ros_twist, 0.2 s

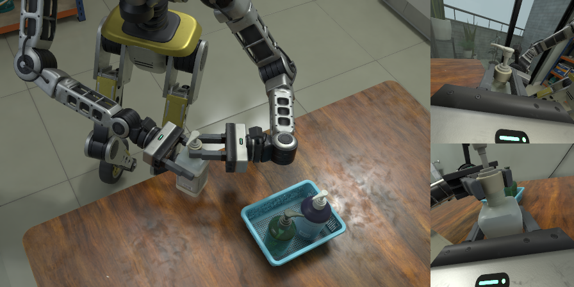R 376 279 101, 23 97 -10, 97 -23 0, 65. L 374 269 167, 28 -96 -2, -96 -28 0, 32. Camera 1004 425 1042, -60 -10 -80, -27 96 8

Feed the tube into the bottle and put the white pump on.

right_twist: {linear: {x: 0.000, y: 0.000, z: 0.000}, angular: {x: 0.00, y: 0.00, z: 0.00}}
right_gripper: {position: 0.054}
left_twist: {linear: {x: 0.000, y: 0.000, z: 0.023}, angular: {x: 0.00, y: 0.00, z: 0.00}}
left_gripper: {position: 0.023}
